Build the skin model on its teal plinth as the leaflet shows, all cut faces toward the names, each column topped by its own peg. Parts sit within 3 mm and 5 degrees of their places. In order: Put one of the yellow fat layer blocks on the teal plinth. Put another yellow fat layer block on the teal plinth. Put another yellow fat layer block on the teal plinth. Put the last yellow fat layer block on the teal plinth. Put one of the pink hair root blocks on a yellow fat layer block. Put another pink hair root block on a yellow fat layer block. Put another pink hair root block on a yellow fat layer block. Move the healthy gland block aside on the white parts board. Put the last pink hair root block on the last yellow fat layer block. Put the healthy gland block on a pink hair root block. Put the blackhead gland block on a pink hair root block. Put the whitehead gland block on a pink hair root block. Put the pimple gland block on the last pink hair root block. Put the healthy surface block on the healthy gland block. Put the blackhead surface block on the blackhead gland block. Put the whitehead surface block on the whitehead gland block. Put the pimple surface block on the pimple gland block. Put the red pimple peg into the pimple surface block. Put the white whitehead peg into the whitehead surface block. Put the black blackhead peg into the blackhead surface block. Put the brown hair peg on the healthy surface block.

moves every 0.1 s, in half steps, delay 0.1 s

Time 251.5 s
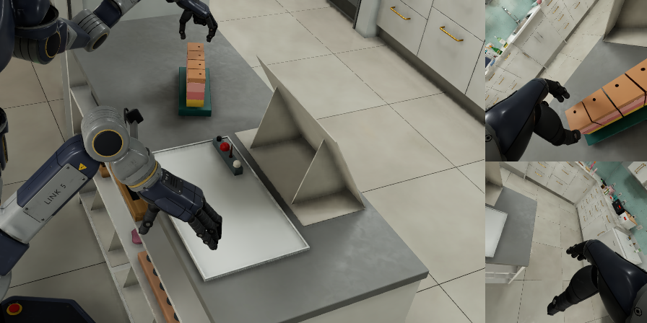C539 R488697447500600500600500499096t515488623i521606624m504606625r487607622l472604602e412696414 L485746711500600501400500493065t515493624i524414625m507413625r490459564l478461557e411720659

Lr500501501
Ll501500501
Lt500502500i499497500m499505499
Lt500508501i496490501m498521490
Lt500514500i494486500m498536472
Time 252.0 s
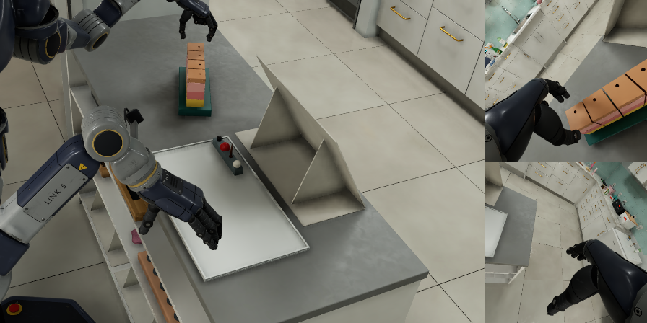C539 R488698447500600500600500499096t515488623i521606624m504606625r487607622l472604602e412696414 L485746712500600501400500493065t515494624i524413626m507414625r490460566l479461559e411720659

Lt500515499i494488499m500535461
Lt500511498i496491498m498519465l500500501
Lm500508480
Li497497499m501502494
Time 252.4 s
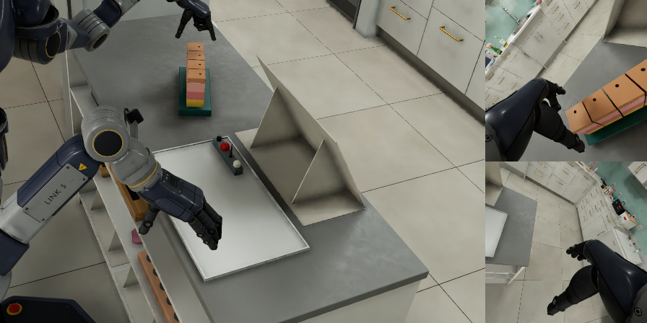C539 R488698447500600500600500499096t515488623i521606624m504606625r487607622l472604602e412696414 L485746712500600501400500493071t515511623i517396625m505455582r490460566l479461559e411720659

Lm501501495
Li499500500
L498498496t500496501i499503501
L504500476502498500500t500488501i500511501
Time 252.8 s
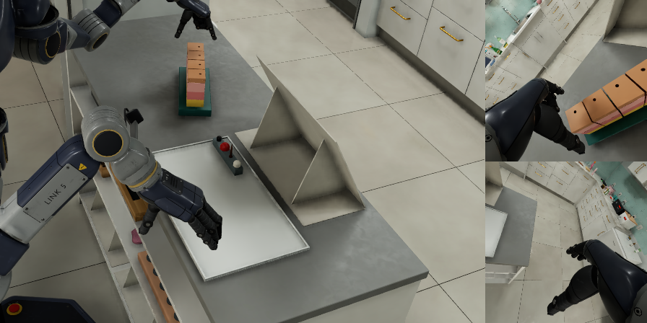C539 R488698447500600500600500499096t515488623i521606624m504606625r487607622l472604602e412696414 L485746712500600501400500493072t515512623i515395624m506457575r490460566l479461560e411720659

L511502451504496500500t500488501i500512501
L519504423508492501500t500487500i500512500
L525504402510490503500t500488500i500511500
L528506392510490503500t500487500i500512500
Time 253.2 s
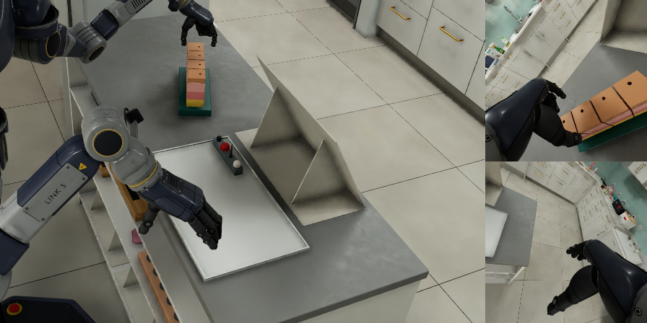C539 R488697448500600500600500499096t515488623i521606624m504606625r487607622l472604602e412696414 L489747700499600505401500489049t515497624i515410625m506457575r490460566l479461560e409728655

L528506392510490501500t500487500i500512500
L528506392510490501500t500493500i500507500e505536472
L528506394510490503500t500493499i500507499m500500499l500500499
L528506394510490503500t500501500i500503500l501500500
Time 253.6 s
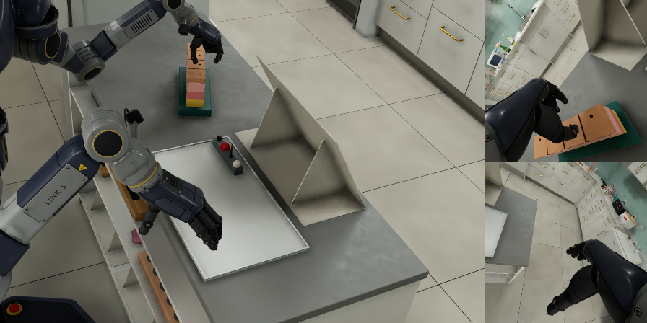C539 R488698447500600500600500499096t515488623i521606624m504606625r487607622l472604602e412696414 L495748676497599513402500481029t515484624i515423625m506457575r490460566l479461560e409739648

L530508394510490501500t500498500i500503500
L528514394510490501500t500496500i500504500
L528520396510490501500t501483497i502517496m500500498r500499498l500500498e531514473
L527526398512490501500t500497500i500503500m500500501r500500501l499500500e533510473
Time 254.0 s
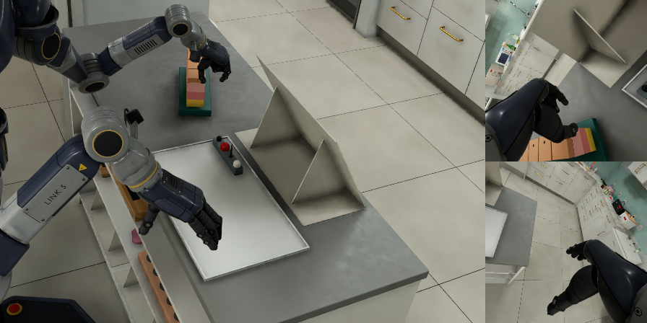C539 R488698447500600500600500499096t515488623i521606624m504606625r487607622l472604602e412696414 L501751654495598521404501473023t515480624i515428625m506457574r490460566l479461560e414744642

L527530398512490501500t500503501i499495501r500500501e537510467
L525532398510490501500l500500501e541508464
L525532400510490501500e546504462
L527536402512490499500e548502460
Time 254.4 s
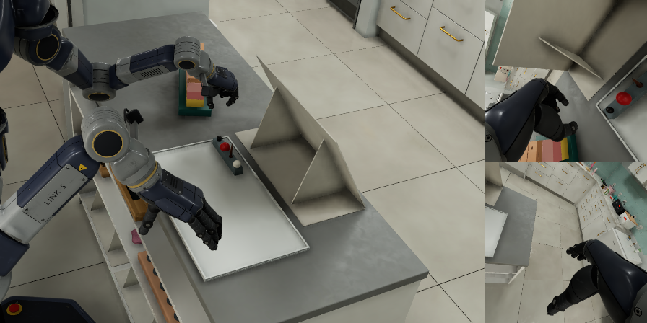C539 R488698447500600500600500499096t515488623i521606624m504606625r487607622l472604602e412696414 L507758632492596528406503466022t515479624i515427625m506457575r490460566l478461560e421746635

L524540408512490499500e546502460
L516544435510492499500
L507542465506494499500
L501528486504496498500
